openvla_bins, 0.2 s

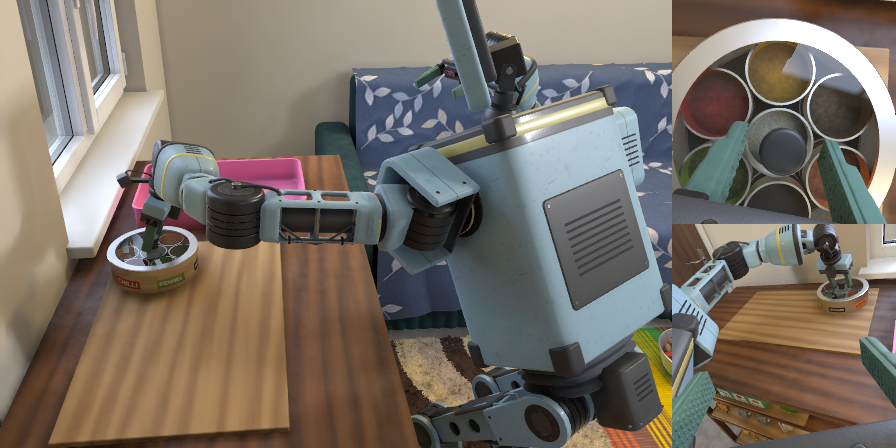R 232 -312 1469, -77 53 -36, -58 -35 74, 110. L -404 33 1416, -34 80 49, 8 -49 87, 54. Base. Camera 1625, 1 -88 -48

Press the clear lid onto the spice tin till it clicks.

128 128 128 128 128 128 255 128 119 123 127 128 128 135 128 128 128
